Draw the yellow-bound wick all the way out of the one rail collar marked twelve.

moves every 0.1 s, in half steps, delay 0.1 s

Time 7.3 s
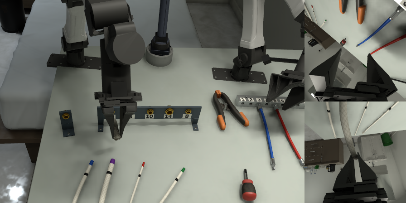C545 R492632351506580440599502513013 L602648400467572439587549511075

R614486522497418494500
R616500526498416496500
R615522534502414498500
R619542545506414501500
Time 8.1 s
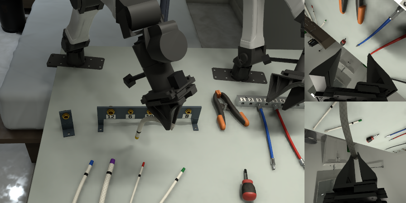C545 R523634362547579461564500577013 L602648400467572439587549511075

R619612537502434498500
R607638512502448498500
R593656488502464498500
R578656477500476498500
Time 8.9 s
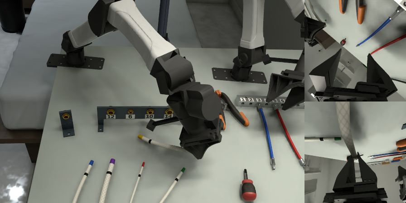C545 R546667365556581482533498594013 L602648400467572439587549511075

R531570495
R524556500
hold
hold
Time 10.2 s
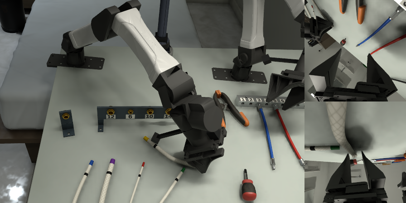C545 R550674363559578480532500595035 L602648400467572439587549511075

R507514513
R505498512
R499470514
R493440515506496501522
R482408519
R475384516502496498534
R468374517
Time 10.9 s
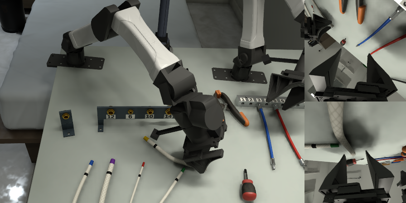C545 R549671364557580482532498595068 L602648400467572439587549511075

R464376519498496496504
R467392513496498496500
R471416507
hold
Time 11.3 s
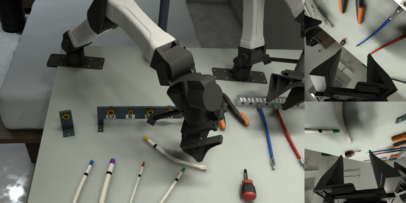C545 R545658366557580482532498595075 L602648400467572439587549511075

hold
hold
R494472501
hold
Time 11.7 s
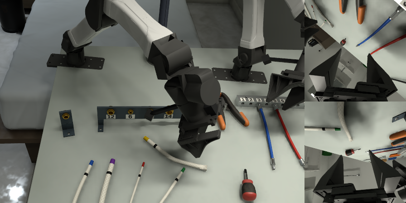C545 R543656367557580483532498595075 L602648400467572439587549511075

hold
hold
hold
hold
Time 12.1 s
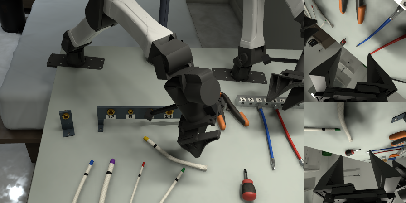C545 R543656367557581483532498595075 L602648400467572439587549511075

hold
hold
hold
hold
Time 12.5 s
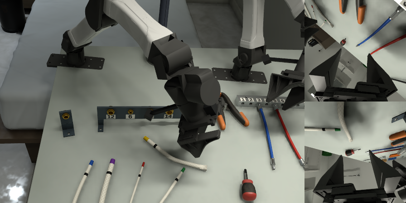C545 R543656367557581483532498595075 L602648400467572439587549511075

done
